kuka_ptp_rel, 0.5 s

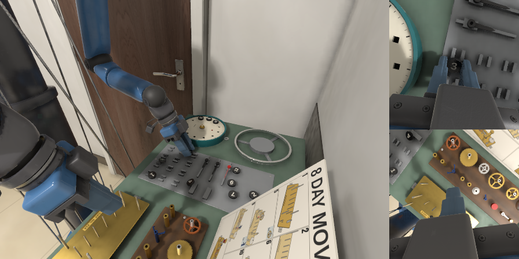R joints 21 -20 140 25 -105 -53, 345 -219 189, 34 31 -89, 67 -74 0, 0. L joints -22 -27 113 -11 -57 21, 358 140 22, 50 -3 -87, -8 -100 0, 24. Torso joints 792. Base. Camera 544 -371 477, -25 79 -56, 96 29 -2

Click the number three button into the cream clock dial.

R: PTP_REL {A1 -0.14, A2 0.23, A3 -0.22, A4 -0.05, A5 -0.03, A6 0.14}
L: PTP_REL {A1 13.70, A2 5.10, A3 9.24, A4 9.61, A5 -27.11, A6 -19.87}
L: GRIP(0.5)
